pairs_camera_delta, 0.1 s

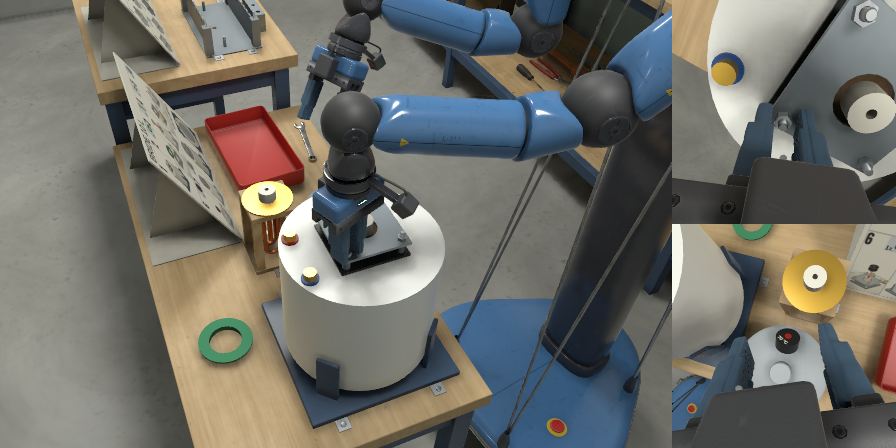R -32 -190 1176, -36 88 30, -74 -47 48, 56. L 16 36 951, -1 72 69, 71 -48 51, 21. Base. Camera 1691, 1 -72 -69

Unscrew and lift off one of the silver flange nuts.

L: position x=+0 y=+0 z=+0 rotation rx=-0.3 ry=+20.2 rz=+19.4
